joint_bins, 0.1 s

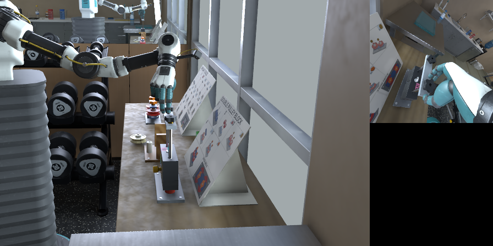R joints 58 26 44 -25 -108 90, 498 -575 275, 0 0 -100, -51 -86 0, 47, tips 15 16 124, 24 78 126, 6 78 125, -10 40 63, -22 39 56. Torso joints 447. Base. Camera 14 -1905 661, 36 88 -30, 93 -37 2

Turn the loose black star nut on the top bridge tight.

128 128 127 128 128 128 123 128 128 128 128 128 128 128 128 128 128 128 129 128 128 128 128 128 128 128
